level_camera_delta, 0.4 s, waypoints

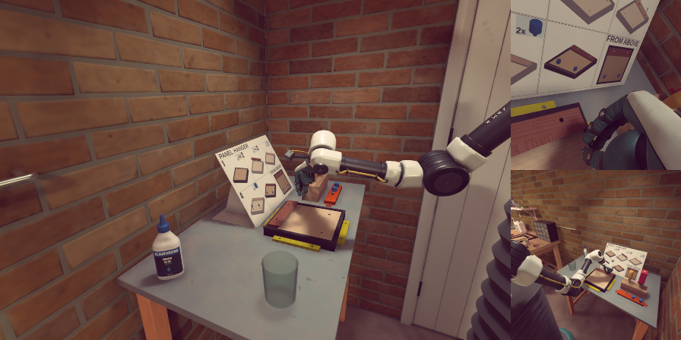R 160 352 824, 1 100 0, -24 0 97, 3, tips 15 39 124, 24 56 125, 6 56 125, -9 41 59, -22 41 54. Base. Camera 448, -1 30 95, 100 4 0

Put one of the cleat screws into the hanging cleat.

R418500432500470501498t500504498i499498499m500498499r500500501l500499501 B500500500
